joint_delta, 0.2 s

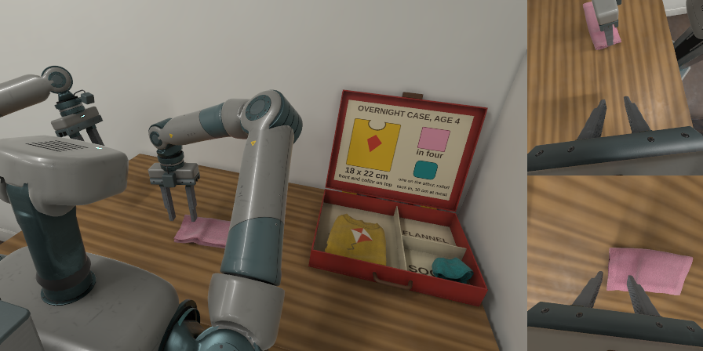R joints 129 -2 -116 92 -51 73 69, 518 80 58, 1 -12 -99, 13 -98 12, 56. L joints 130 63 -105 101 127 -94 -48, 520 344 171, 0 -34 -94, -100 -1 1, 42. Torso joints 457. Base. Camera -207 -337 651, 85 21 -48, 27 -96 6

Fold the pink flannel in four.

R487502495504486488489500 B500500500
